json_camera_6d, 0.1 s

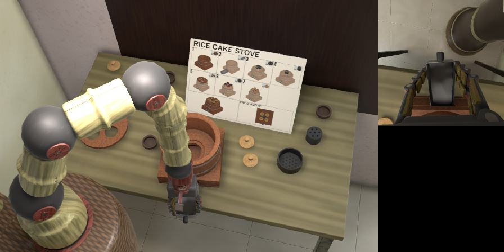R -10 278 1647, 7 59 81, -100 -1 10, 69. Base. Camera 2368, -8 -53 -85
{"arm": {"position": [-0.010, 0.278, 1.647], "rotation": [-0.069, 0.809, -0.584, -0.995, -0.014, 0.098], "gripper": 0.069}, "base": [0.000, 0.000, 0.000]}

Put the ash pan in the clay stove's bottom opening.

{"arm": {"position": [-0.012, 0.270, 1.658], "rotation": [-0.101, 0.833, -0.545, -0.992, -0.042, 0.120], "gripper": 0.060}, "base": [0.000, 0.000, 0.000]}
